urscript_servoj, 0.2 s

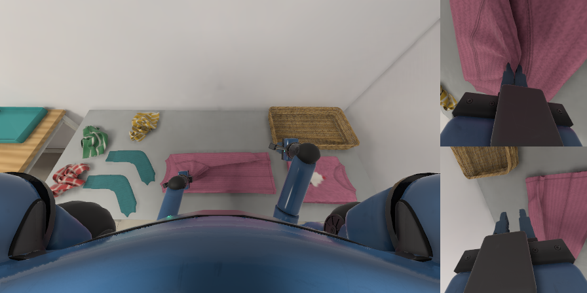R joints 18 -8 135 10 -93 76, 456 -298 1055, 58 0 -82, -82 0 -58, 24. L joints -6 -24 109 -3 -60 -78, 375 194 829, 43 0 -90, -90 -8 -43, 6. Torso joints 777. Base. Head 0 60. Camera 96 0 1686, 50 0 -87, 0 -100 0
servoj([0.3193, -0.1434, 2.3567, 0.1822, -1.6228, 1.3181]) # right
rq_move(189) # right
servoj([-0.1094, -0.4189, 1.9039, -0.0566, -1.0394, -1.3638]) # left
rq_move(238) # left
set_torso([0.777])
set_base([0.000, 0.000, 0.0000])
set_head([0.0021, 1.0478])

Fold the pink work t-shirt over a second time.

servoj([-0.1153, -0.4421, 1.9009, -0.0638, -0.9754, -1.3480]) # left
rq_move(245) # left
set_base([0.000, 0.000, -0.0002])
